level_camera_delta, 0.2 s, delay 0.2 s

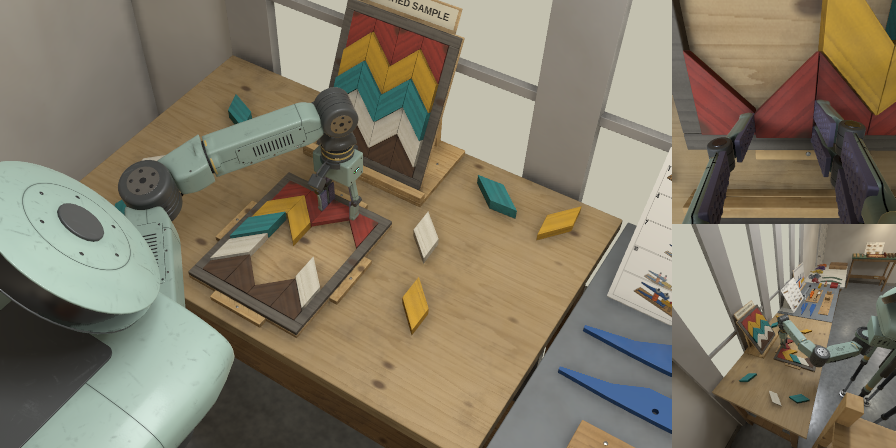R -36 1289 1214, 0 100 0, -82 0 57, 54. Base. Camera 2177, -3 74 67, 100 3 0

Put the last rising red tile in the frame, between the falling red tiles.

R501500500500500500515 B500500500
